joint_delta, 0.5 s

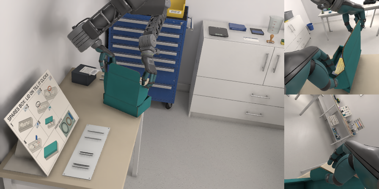R joints -50 11 -60 109 -14 -33 -62, -39 149 188, 32 15 -93, -24 97 8, 23, tips 15 28 124, 24 67 125, 6 66 125, -10 40 65. L joints 49 3 -109 93 82 -85 -73, 136 -21 187, 7 35 -94, 99 6 9, 21, tips 15 -29 124, 23 -65 125, 6 -66 125, -10 -40 65. Torso joints 679. Base. Camera 351 1559 1017, -22 -83 -52, -97 21 9

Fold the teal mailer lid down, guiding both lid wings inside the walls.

R546497492457517515524488t500506499i500496499m500497499r500500500 L487507486475486518475499t500501501i500501501m500501501r500500500 B500500500
